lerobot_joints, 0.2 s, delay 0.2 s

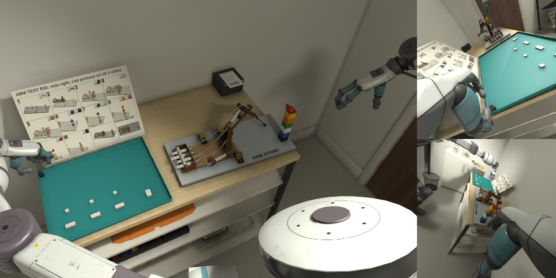R joints -23 127 52 65 149 -82 -83, 805 -449 222, 0 1 -100, 9 100 1, 119, tips 21 -14 152, 30 130 154, 6 130 155. L joints 123 67 -93 36 133 -89 -95, 718 770 45, 3 -5 -100, -45 89 -5, 15, tips 24 -32 132, 26 -81 134, 9 -54 92. Torso joints 293. Base. Camera -36 240 1015, 66 -9 -75, -10 -99 4
{"right_j1.pos": -22.6, "right_j2.pos": 127.1, "right_j3.pos": 52.4, "right_j4.pos": 64.9, "right_j5.pos": 148.6, "right_j6.pos": -82.1, "right_j7.pos": -82.8, "right_grip.pos": 100, "right_thumb_x.pos": 21.3, "right_thumb_y.pos": -13.6, "right_thumb_z.pos": 151.9, "right_index_x.pos": 29.9, "right_index_y.pos": 129.6, "right_index_z.pos": 153.6, "right_middle_x.pos": 5.8, "right_middle_y.pos": 130.3, "right_middle_z.pos": 154.5, "left_j1.pos": 123.0, "left_j2.pos": 66.7, "left_j3.pos": -92.8, "left_j4.pos": 36.1, "left_j5.pos": 133.5, "left_j6.pos": -89.4, "left_j7.pos": -95.4, "left_grip.pos": 13, "left_thumb_x.pos": 24.2, "left_thumb_y.pos": -32.3, "left_thumb_z.pos": 132.3, "left_index_x.pos": 26.0, "left_index_y.pos": -80.9, "left_index_z.pos": 134.0, "left_middle_x.pos": 8.7, "left_middle_y.pos": -54.4, "left_middle_z.pos": 91.6, "t1.pos": 292.9, "forward.pos": 0.0, "left.pos": 0.0, "turn_left.pos": 0.0}

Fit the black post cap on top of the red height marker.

{"right_j1.pos": -22.6, "right_j2.pos": 127.1, "right_j3.pos": 52.4, "right_j4.pos": 64.9, "right_j5.pos": 148.6, "right_j6.pos": -82.2, "right_j7.pos": -82.8, "right_grip.pos": 100, "right_thumb_x.pos": 21.2, "right_thumb_y.pos": -13.5, "right_thumb_z.pos": 151.9, "right_index_x.pos": 30.0, "right_index_y.pos": 129.5, "right_index_z.pos": 153.6, "right_middle_x.pos": 5.7, "right_middle_y.pos": 130.2, "right_middle_z.pos": 154.5, "left_j1.pos": 123.1, "left_j2.pos": 66.8, "left_j3.pos": -97.5, "left_j4.pos": 36.4, "left_j5.pos": 137.3, "left_j6.pos": -87.3, "left_j7.pos": -97.2, "left_grip.pos": 14, "left_thumb_x.pos": 24.2, "left_thumb_y.pos": -32.3, "left_thumb_z.pos": 133.6, "left_index_x.pos": 25.3, "left_index_y.pos": -84.1, "left_index_z.pos": 135.4, "left_middle_x.pos": 8.7, "left_middle_y.pos": -54.4, "left_middle_z.pos": 93.1, "t1.pos": 292.1, "forward.pos": 0.0, "left.pos": 0.0, "turn_left.pos": 0.0}
